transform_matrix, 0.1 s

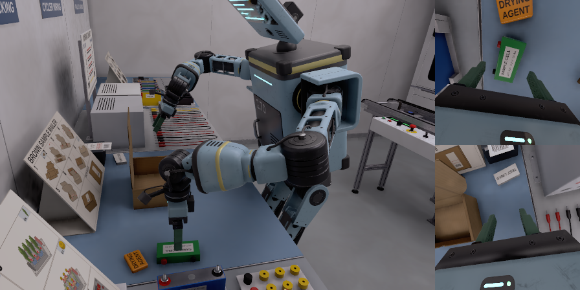R 501 -263 162, 48 0 -88, 0 -100 0, 50. L 487 365 82, 0 2 -100, -7 -100 -2, 90. Base. Camera 571 1033 647, -25 -88 -40, -97 24 5
right matrix: 0.879 -0.002 0.476 0.501 -0.002 -1.000 -0.002 -0.263 0.476 0.001 -0.879 0.162; gripper: 0.050
left matrix: 0.998 -0.071 0.000 0.487 -0.071 -0.997 0.016 0.365 -0.001 -0.016 -1.000 0.082; gripper: 0.090
base: 0.000 0.000 0.000

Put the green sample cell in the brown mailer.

right matrix: 0.879 -0.002 0.476 0.501 -0.002 -1.000 -0.002 -0.262 0.476 0.001 -0.879 0.162
left matrix: 0.997 -0.079 0.000 0.486 -0.079 -0.997 0.016 0.363 -0.001 -0.016 -1.000 0.069
